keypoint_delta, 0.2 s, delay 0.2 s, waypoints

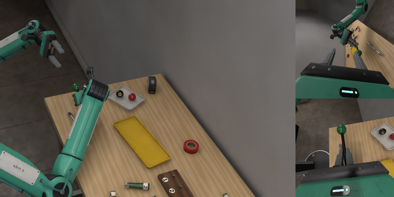R -162 1132 1324, -30 74 60, 90 0 44, 9. L -273 1033 1462, 59 8 -81, -21 98 -5, 60. Camera 1265, 5 64 77, 100 -8 0

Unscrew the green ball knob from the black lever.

R476456481507499504491499496 L511508487495499497478496485
